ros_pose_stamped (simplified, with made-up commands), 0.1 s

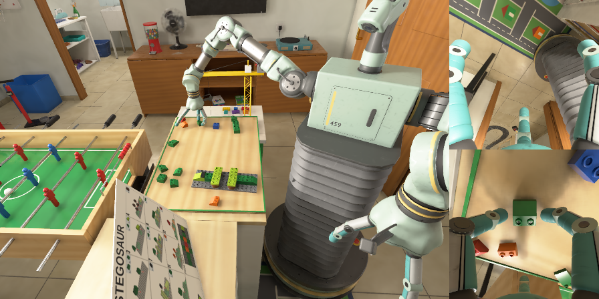R 39 -715 32, 0 0 -100, 88 48 0, 104, tips 0 -33 147, 29 17 147, -98 57 126. L 530 137 261, 0 0 -100, 0 -100 0, 142, tips 0 82 147, 71 -41 147, -71 -41 147. Base. Camera 862 31 708, -64 -45 -62, -54 84 -5
right_pose: {position: {x: 0.0390, y: -0.7150, z: 0.0325}, orientation: {x: -0.510, y: -0.860, z: 0.000, w: 0.001}}
right_gripper: {position: 0.1041}
right_thumb: {thumb_x: 0.0000, thumb_y: -0.0334, thumb_z: 0.1468}
right_index: {index_x: 0.0293, index_y: 0.0169, index_z: 0.1466}
right_middle: {middle_x: -0.0977, middle_y: 0.0566, middle_z: 0.1264}
left_pose: {position: {x: 0.5295, y: 0.1370, z: 0.2607}, orientation: {x: -1.000, y: -0.001, z: -0.001, w: 0.001}}
left_gripper: {position: 0.1421}
left_thumb: {thumb_x: 0.0000, thumb_y: 0.0820, thumb_z: 0.1466}
left_index: {index_x: 0.0711, index_y: -0.0410, index_z: 0.1465}
left_middle: {middle_x: -0.0711, middle_y: -0.0410, middle_z: 0.1465}
base: {forward: 0.0000, left: 0.0000, turn_left: 0.000}

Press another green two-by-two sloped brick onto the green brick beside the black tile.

right_pose: {position: {x: 0.0395, y: -0.7151, z: 0.0287}, orientation: {x: -0.510, y: -0.860, z: 0.000, w: 0.000}}
right_gripper: {position: 0.1040}
right_thumb: {thumb_x: 0.0000, thumb_y: -0.0335, thumb_z: 0.1469}
right_index: {index_x: 0.0295, index_y: 0.0167, index_z: 0.1459}
right_middle: {middle_x: -0.0972, middle_y: 0.0567, middle_z: 0.1268}
left_pose: {position: {x: 0.5294, y: 0.1371, z: 0.2608}, orientation: {x: -1.000, y: -0.001, z: -0.002, w: 0.001}}
base: {forward: 0.0002, left: -0.0001, turn_left: 0.000}
